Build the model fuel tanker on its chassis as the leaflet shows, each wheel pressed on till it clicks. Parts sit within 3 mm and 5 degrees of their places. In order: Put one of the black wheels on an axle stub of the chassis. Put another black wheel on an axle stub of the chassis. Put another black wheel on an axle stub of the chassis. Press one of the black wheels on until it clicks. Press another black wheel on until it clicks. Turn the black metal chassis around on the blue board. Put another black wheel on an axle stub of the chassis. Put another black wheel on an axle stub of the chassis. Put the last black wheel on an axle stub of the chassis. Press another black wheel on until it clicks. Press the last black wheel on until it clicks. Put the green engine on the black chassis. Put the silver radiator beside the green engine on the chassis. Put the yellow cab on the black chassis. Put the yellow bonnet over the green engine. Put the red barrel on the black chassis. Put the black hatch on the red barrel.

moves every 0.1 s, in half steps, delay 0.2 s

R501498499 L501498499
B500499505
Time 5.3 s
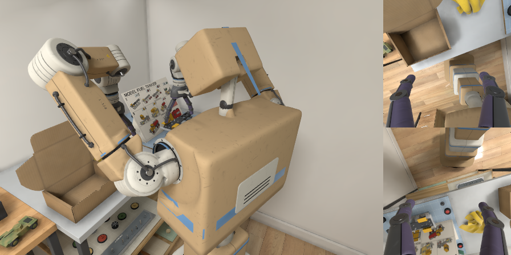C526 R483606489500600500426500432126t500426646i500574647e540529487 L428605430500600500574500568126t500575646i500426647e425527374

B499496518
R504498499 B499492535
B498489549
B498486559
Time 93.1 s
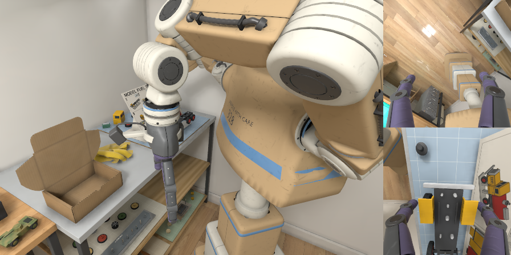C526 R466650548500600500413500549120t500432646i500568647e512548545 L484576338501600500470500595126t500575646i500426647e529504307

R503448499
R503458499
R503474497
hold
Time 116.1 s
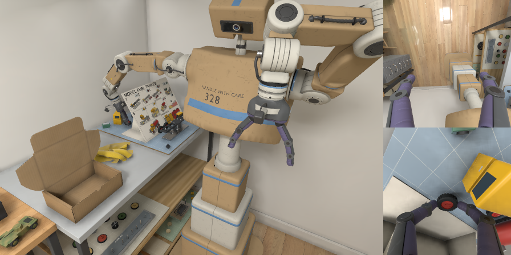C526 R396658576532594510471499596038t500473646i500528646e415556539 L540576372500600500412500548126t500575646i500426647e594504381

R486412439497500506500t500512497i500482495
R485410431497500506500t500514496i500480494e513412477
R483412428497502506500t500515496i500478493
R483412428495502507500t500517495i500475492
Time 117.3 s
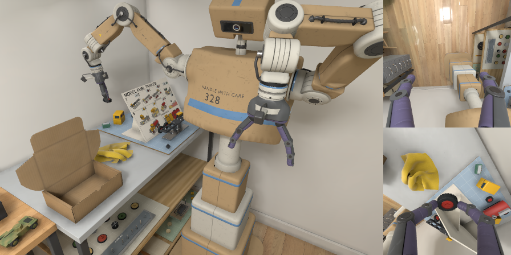C526 R385606536516598506471499596037t500473646i500527646e427504522 L540576372500600500412500548126t500575646i500426647e594504382

R490444455
R492456468497500504500t500514496i500479494
R498476483t500512497i500481495e504496498
Rt500507498i500489497
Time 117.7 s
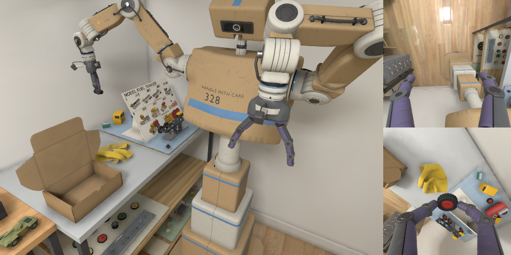C526 R381588521511599504472499596037t500473646i500527646e433497516 L540576372500600500412500548126t500575646i500426647e594504382

hold
hold
hold
B500502496
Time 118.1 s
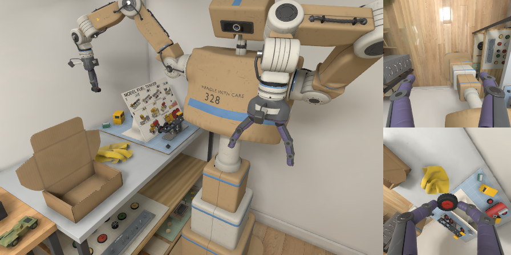C526 R380586519510599503472500596038t500473646i500528646e434496516 L540576372500600500412500548126t500575646i500426647e594504382

B499505489
B499508480
B499512472
B498516465
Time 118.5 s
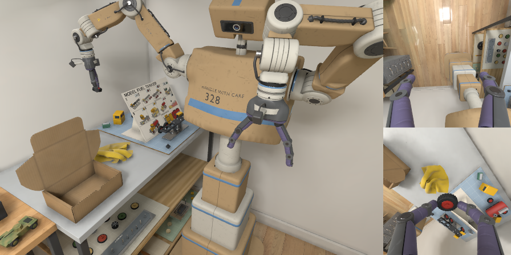C526 R381586521510599503473500596039t500473646i500528646e435496517 L539576371501600500413500549126t500575646i500426647e593504380

B498519458
B498523449
B498526443
B498528438
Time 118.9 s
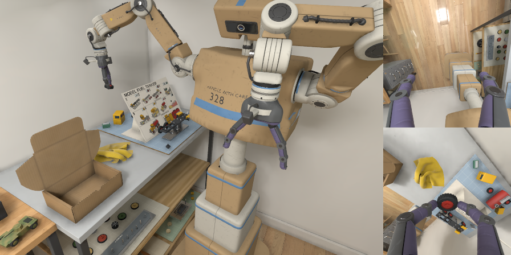C526 R393586535510599502483500599038t500473646i500528646e446496525 L535576370500600500419500558126t500575646i500426647e590504373

B498530433
B498532427
B498533426
B497536421
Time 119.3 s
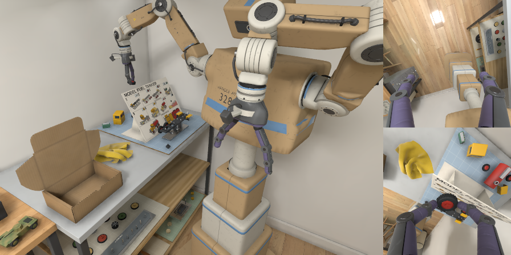C526 R419586557510599500502500600038t500473646i500528646e469496537 L526576367501600500431500572126t500575646i500426647e580504360

B497536420
B498536419
B498536419
B498536419
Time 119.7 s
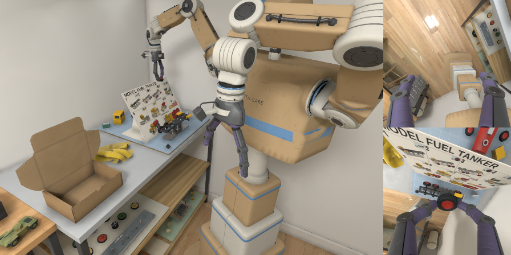C526 R455586577510599497526500597038t500473646i500528646e499496546 L515576367501600500450500587126t500575646i500426647e566504348

B498536420
B498535424
B498534425
B498531430
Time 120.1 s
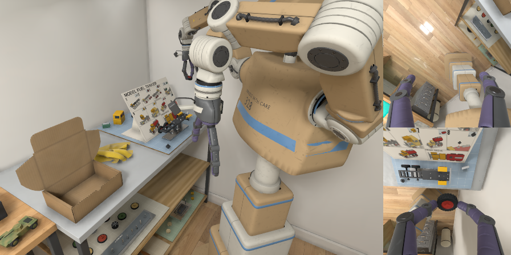C526 R497586588509599495549500587038t500473646i500528646e532496547 L504576370501600500473500596126t500575646i500426647e548504339

B498529434
B498528438
B498525446
B498521452
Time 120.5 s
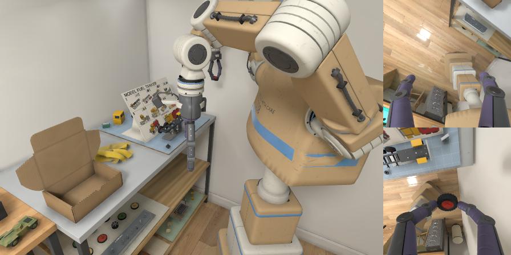C526 R536586588508599493567500575038t500473646i500528646e561496541 L494576374501600500495500600126t500575646i500426647e531504334

B498518459
B498515466
B499512474
B499508482
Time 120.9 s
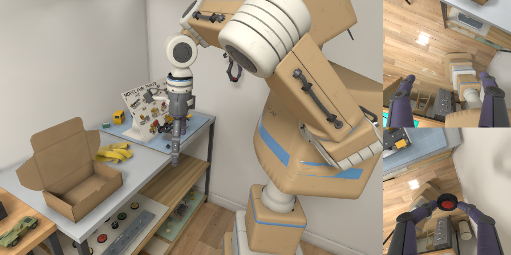C526 R562586584507599492577500564038t500473646i500528646e579496533 L489576379501600500510500600126t500575646i500426647e519504334

B499504490
hold
hold
hold
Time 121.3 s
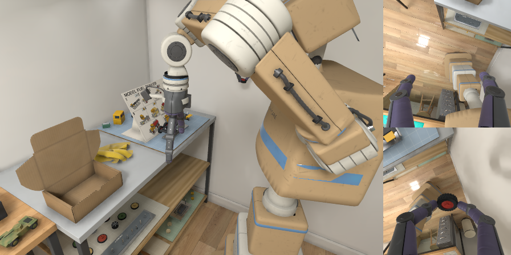C526 R572586581506599492581500559038t500473646i500528646e587496530 L487576380501600500516500599126t500575646i500426647e514504334

hold
hold
R489510493503500508500
R475528493506498517500e545514516
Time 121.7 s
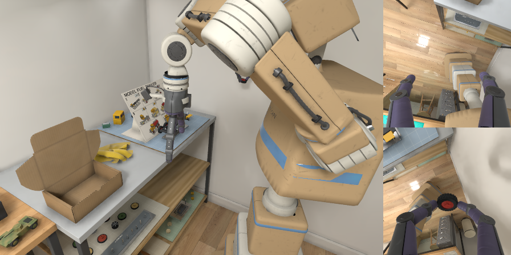C526 R572586581506599492581500559038t500473646i500528646e587496530 L487576381501600500516500599126t500575646i500426647e514504334

R460544491512496527500e574528526
R448556491515496532500e579536529
R438566488517494538500t500508498i500487497
R429572486520494542500t500510498i500484496
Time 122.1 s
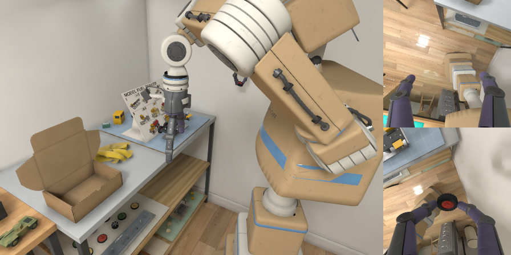C526 R566592580495600496580506560038t500473646i500528646e596499532 L487576381501600500516500599126t500575646i500426647e514504334

R425574484522496543500t500512497i500482495
R427574486522496545500t500514496i500480494
R427576486524496545500t500515495i500477492
R429574486524496543500t500517494i500475491
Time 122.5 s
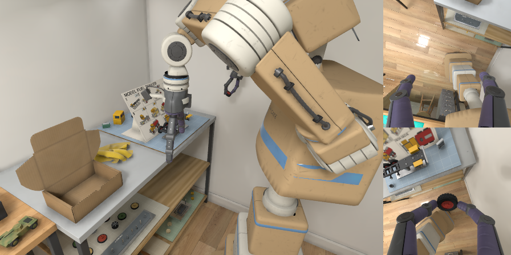C526 R550608579466594509573520565038t500473646i500528646e610510539 L487576381501600500516500599126t500575646i500426647e514504334

R427578486524496543500t500516495
R427578486524496543500
R430576488524498543500
R430578488526498543500
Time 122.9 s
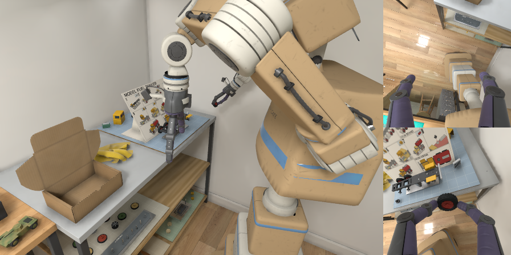C526 R532625576438575522562531572037t500474646i500527646e612530549 L487576381501600500516500599126t500575646i500426647e514504334

R436574489526500539500
R444566490523500535500
R456552490520500528500
R473536492515500520500
